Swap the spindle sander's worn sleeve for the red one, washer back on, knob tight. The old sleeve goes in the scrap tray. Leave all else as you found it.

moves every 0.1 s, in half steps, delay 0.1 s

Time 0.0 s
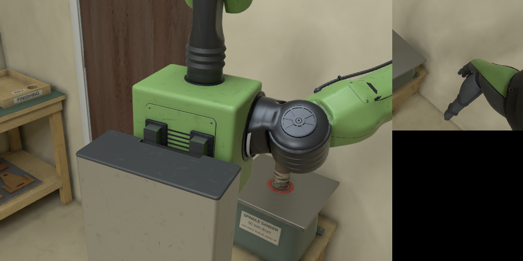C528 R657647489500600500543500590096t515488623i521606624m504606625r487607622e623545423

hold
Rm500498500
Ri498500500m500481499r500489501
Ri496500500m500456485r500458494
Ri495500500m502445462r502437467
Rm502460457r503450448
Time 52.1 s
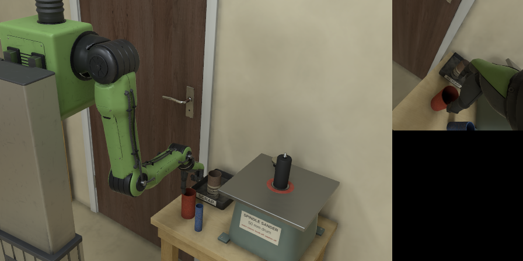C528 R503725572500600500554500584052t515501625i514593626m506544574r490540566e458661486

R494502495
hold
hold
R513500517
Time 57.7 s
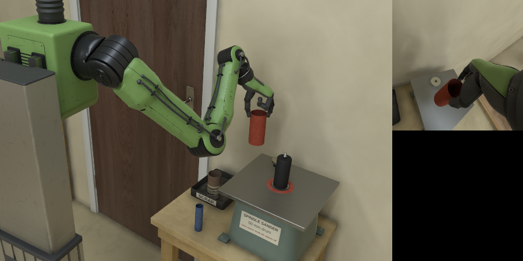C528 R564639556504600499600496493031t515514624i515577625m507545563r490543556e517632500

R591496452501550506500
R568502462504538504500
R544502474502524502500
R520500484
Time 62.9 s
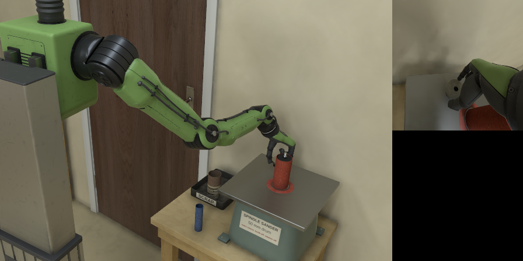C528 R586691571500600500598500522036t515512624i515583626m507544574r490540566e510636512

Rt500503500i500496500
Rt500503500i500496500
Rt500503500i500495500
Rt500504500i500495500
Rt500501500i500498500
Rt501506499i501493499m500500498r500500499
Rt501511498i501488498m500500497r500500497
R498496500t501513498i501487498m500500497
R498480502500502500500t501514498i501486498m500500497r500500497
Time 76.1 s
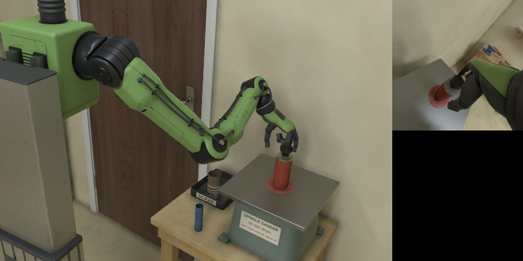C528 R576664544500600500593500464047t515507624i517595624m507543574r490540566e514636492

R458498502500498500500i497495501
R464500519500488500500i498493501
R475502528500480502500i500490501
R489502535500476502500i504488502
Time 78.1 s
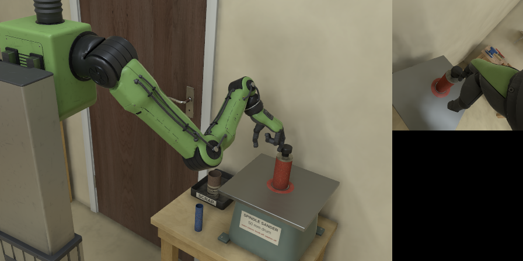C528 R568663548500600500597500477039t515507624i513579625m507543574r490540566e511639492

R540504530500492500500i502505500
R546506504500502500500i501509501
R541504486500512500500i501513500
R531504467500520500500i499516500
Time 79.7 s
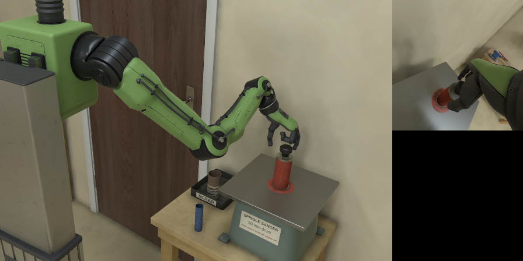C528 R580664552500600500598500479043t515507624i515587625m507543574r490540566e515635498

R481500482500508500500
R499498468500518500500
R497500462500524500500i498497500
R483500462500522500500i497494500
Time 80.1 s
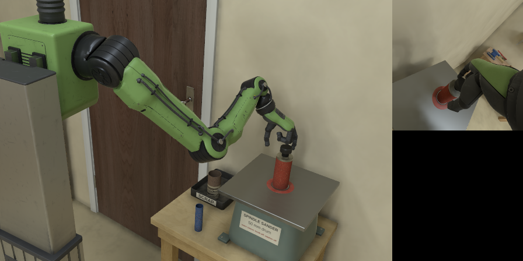C528 R578664548500600500596500471046t515507624i517593625m507543574r490540566e514636495

R468500471500514500500i497491501
R457500484i497488501
R455498504500494502500i499487501
R462500521500484502500i501487501
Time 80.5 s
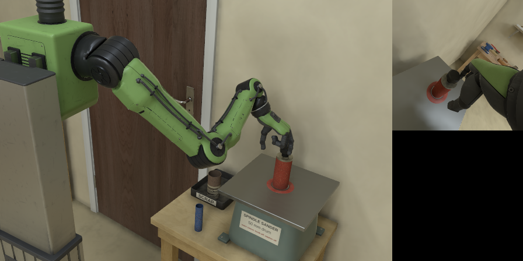C528 R571665544500600500594500466045t515507624i512590625m507543574r490540566e513638490

R479500532500478500500i503489501
R499500540500476500500
R519502540500480500500i502500500
R534504529i502505500
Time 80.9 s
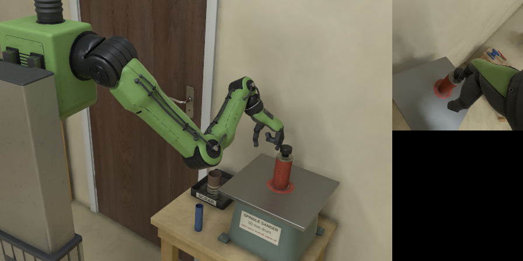C528 R569664551500600500598500480037t515507624i515575625m507543574r490540566e511639493

R541504510500500500500i501509500
R541504492500508500500i500512500
R536504475500516500500i499516500
R526504460498522502500i498519500
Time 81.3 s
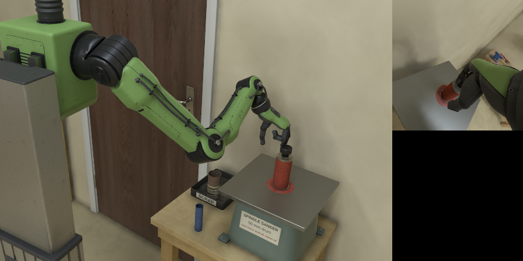C528 R576664553501600501597499478037t515507624i519576625m507543574r490540566e514637496

R504504450498524502500i497518499
R482504450498524502500i495509499
R464498471500514500500i496500500
R456496494500502500500i496496500
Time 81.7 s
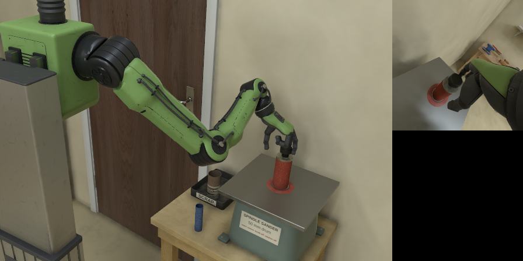C528 R575665543500600500593500464047t515507624i516595625m507543574r490540566e514637492

R463500515500488500500i499493501
R472502526500480500500i501491501
R487500533500476500500i504489502
R504502545502476500500i504488501
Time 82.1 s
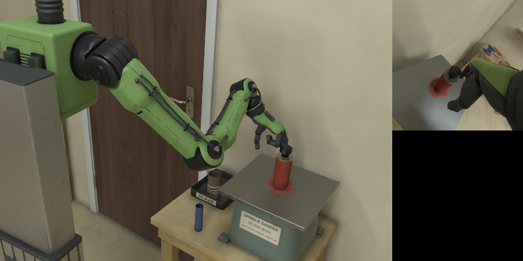C528 R568664545500600500596500473044t515507624i512588625m507543574r490540566e511639490

R524504550502482500500i504495501
R541506540i504504500
R547506512500500502500i503509501
R545504486500510500500i501511500
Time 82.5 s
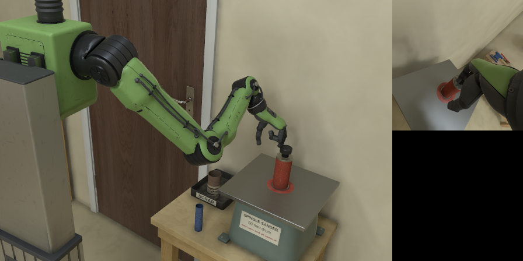C528 R574665553500600500598500480039t515507624i518578626m507543574r490540566e513638495

R533500467500518500500i500511500
R524498458498524500500i497513499
R528500456498522500500i494516499
R536500457496518500500i492517499
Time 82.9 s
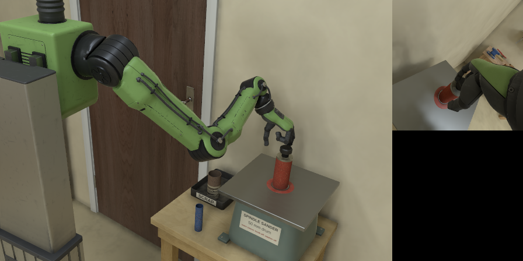C528 R579665550500600500595500470042t515507624i522585626m507543574r490540566e515635496

R527500462i491511498
R509496487i497498500
R497498508500500500500i500494501
Ri501493501
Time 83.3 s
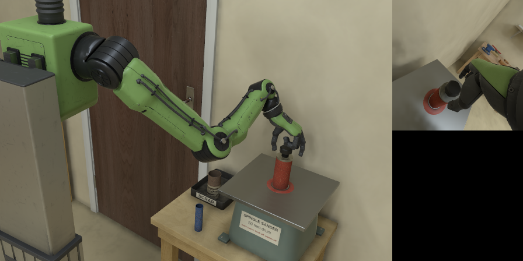C528 R583665545500600500594500465045t515507624i514591625m507543574r490540566e516634495

R497500506498496500500t500504500i501495500
R502500500490480501500t500505500i501496500
R504500500482462502500t500505500i501495500
R502500504476452504500t500504500i500494500
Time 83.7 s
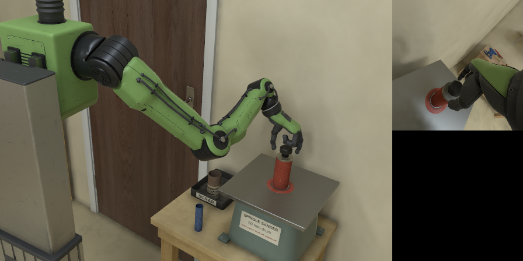C528 R583665546499600493598499479038t515511624i515584625m507543574r490540566e516634495

R499500508474450502500t500503500i500495500
R497498508474450500500t500503500i500495500
R498500504476452498500t500503500i500495500
R500500502484470499500t500503500i500495500
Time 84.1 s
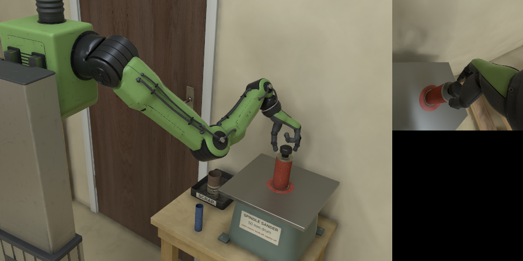C528 R583665546505597475599499515031t515515624i515578625m507543574r490540566e516635494

R500500502494488499500t500504500i500495500
Rt500504500i500495500
Rt500504500i500495500
Rt500504500i500501500
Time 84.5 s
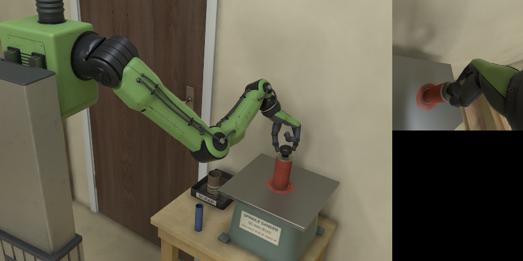C528 R583665546506596473598499520024t515519624i515573626m507543574r490540566e515635494

Rt500504500i500501500
Rt501506499i501491498
Rt501513497i502482496m500500497r500500497
Rt501520495i503476494
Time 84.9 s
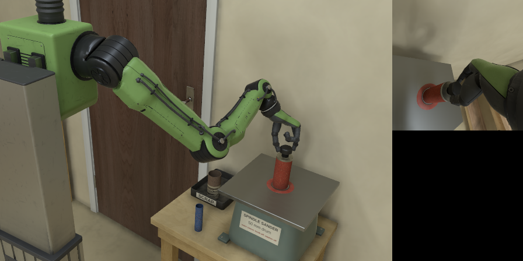C528 R583665546506596473598499520022t515521624i515573625m507543573r490540565e515635494

Rm500500497r500500497
Rm500500497r500500497
Rt502520495m500500497
R498500500500502500500m500500497r500500497
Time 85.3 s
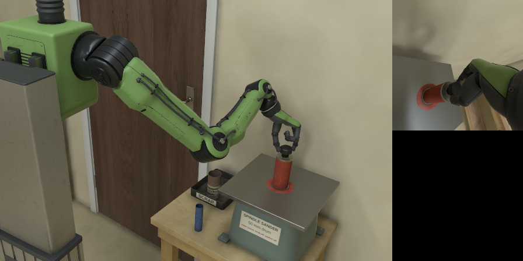C528 R583665546506596473598499520021t515521624i515572625m507543569r490540561e515635494

R500500498506516503500
R500498496514530503500m500500497r500501497
R501498494518538502500
R501498494518540500500
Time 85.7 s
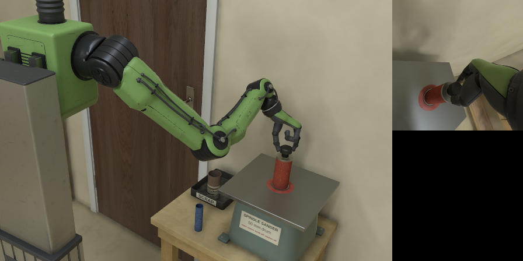C528 R583665546501598480600500503021t512521624i516572625m507543565r490541557e516634495

R499498494514532499500t506520495m500501498r500501499
R499498494510522501500
R498498500498496500500t509521495r500501499
hold
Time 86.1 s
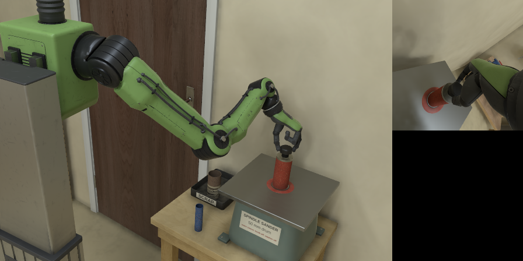C528 R583665546499599487600499490022t510521624i516571625m507544563r490542556e516634496

hold
Rt509521495m500501499r500501500
hold
R498498498500504500500
R498498498504512502500
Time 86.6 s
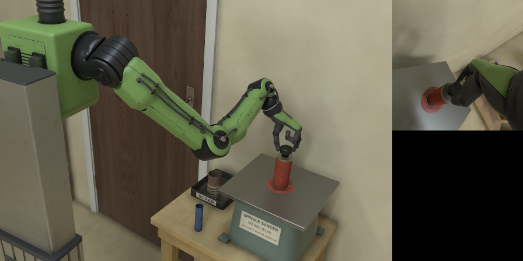C528 R583665546500599486600499493022t512521624i516571625m507545563r490543556e516634496

R498498498508520503500t510521495
R498498496512526501500
R498498496512526499500
R498498500496492500500t512522495
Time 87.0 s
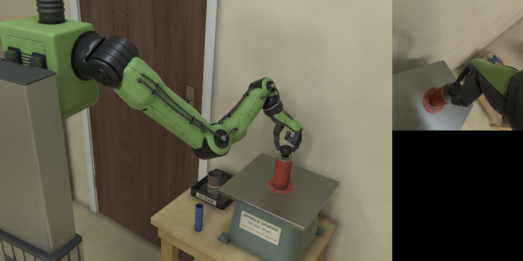C528 R583665546498600493598500478022t511521624i517571625m507545563r490543556e516634496

hold
hold
hold
hold
R498498500504512500500
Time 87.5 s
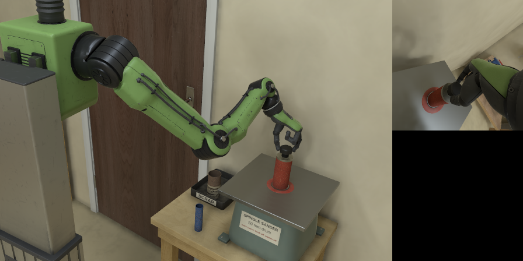C528 R583665546499599488599500487022t514521624i516571625m507545563r490543556e516634496

R498498500510520501500
R498500498512526499500
R498498498514526497500
R496498496514528495500t512522494i501480494
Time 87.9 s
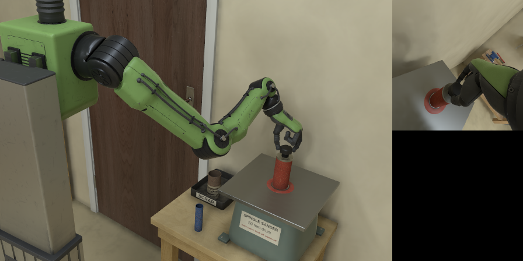C528 R583664547499600497596500473022t515521624i516571625m507545563r490543556e516634496

R497500494514528495500
R497500492514526495500
R495500492512524495500t502518496i501480495
R493498491508518497500t497515496
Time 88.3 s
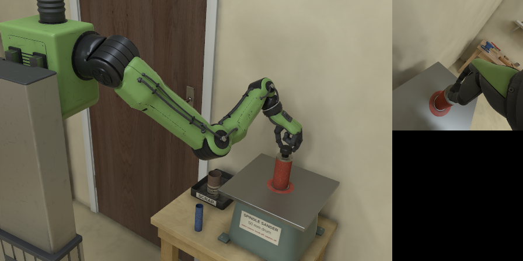C528 R584665547503600507590500457017t523526623i516571625m507545563r490543556e516634495

hold
R493500489
hold
Rt498511497i501485496
R493498489t499504499i500495499
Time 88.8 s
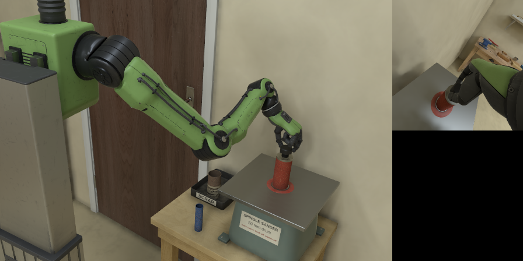C528 R584664547504600509589500454018t522525624i515571625m507545563r490543556e516634495

Rt500499500i500501500
R493498491t500498500i500502500
R493494493498500502500t499497500i500503500
R496478498492494503500t498497500i500503500
R500458496487490507500t495488501i500511500m500499505r500498504
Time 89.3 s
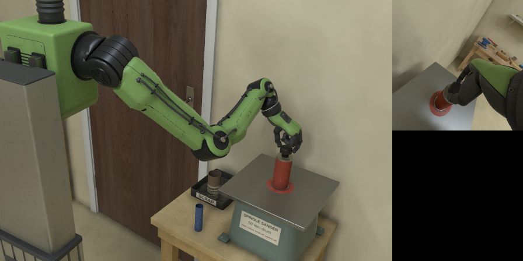C528 R583664546503600507589501454024t523521624i515575625m507545563r490543556e517634495

R500442482489504507500t494480501i500519500m500498507r500499505
R495438461492520503500t495484500i500514500m500498507r500499505
R490452433489522493500t497491500m499500506r500499505
R488472409483514484500t498498500m499500505r500499504
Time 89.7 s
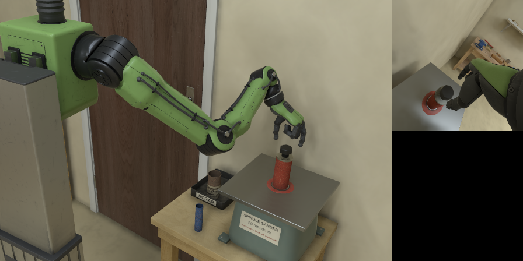C528 R582652540500600500586500449049t517503625i515592626m507543570r490542561e520629493

R486486402480504478500r500499504
R486488410478496476500t499500500
R488492433482494480500
R492494457487496487500
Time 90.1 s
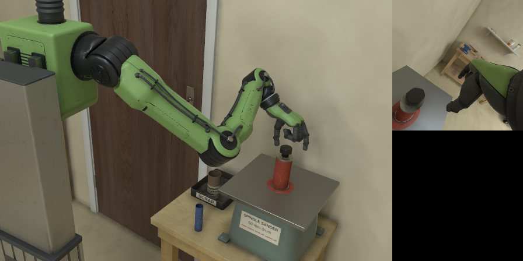C528 R580649521516598486584479449051t515502625i515592626m506543574r490540566e521627474

R498498480
hold
R500500500
hold
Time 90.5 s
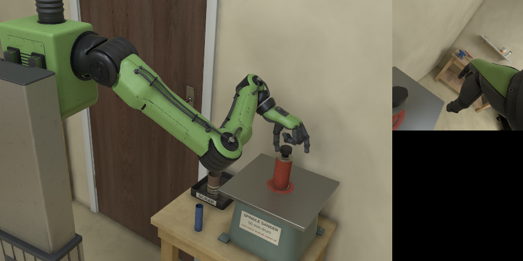C528 R579648517520596482583473451051t515502625i515592626m506543574r490540566e521625471

hold
hold
hold
hold
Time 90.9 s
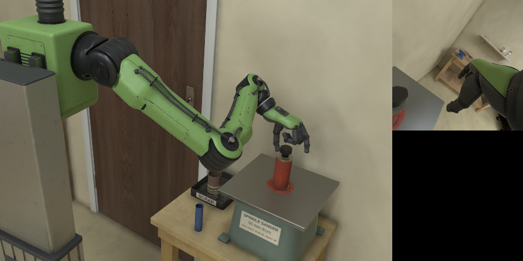C528 R579648517520596482583473451051t515502625i515592626m506543574r490540566e521625471

hold
hold
hold
hold
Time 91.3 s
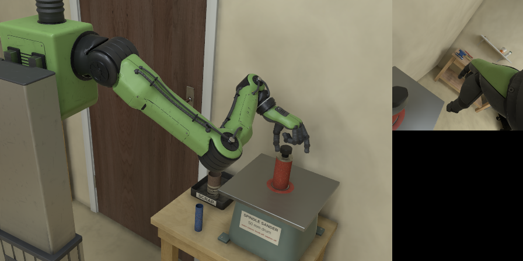C528 R579648517520596482583473451051t515502625i515592626m506543574r490540566e521625471

hold
hold
hold
hold
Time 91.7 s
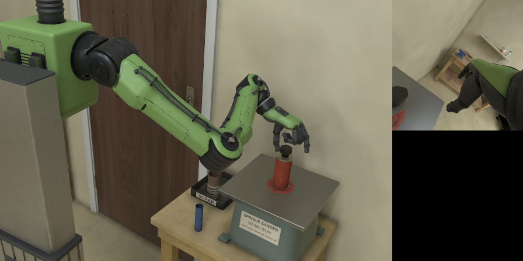C528 R579648517520596482583473451051t515502625i515592626m506543574r490540566e521625471

done
